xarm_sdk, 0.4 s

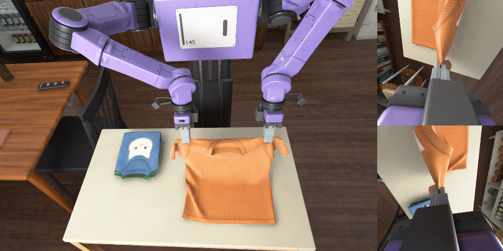R 415 -74 209, 24 0 -97, 97 1 24, 4. L 410 201 208, 24 1 -97, -97 -2 -24, 4. Base. Camera 930 35 894, -64 -12 -76, -7 99 -9
right.set_servo_cartesian([414.7, -73.7, 209.0, 166.0, 0.0, 90.6])
right.set_gripper_position(32)
left.set_servo_cartesian([409.9, 201.0, 208.2, -166.2, 0.1, -89.1])
left.set_gripper_position(33)
base.move(0.0, 0.0, 0.0)

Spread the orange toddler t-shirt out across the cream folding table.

right.set_servo_cartesian([372.7, -74.6, 163.5, 166.8, -0.1, 90.6])
right.set_gripper_position(8)
left.set_servo_cartesian([368.0, 200.1, 163.2, -166.8, -0.1, -89.1])
left.set_gripper_position(0)
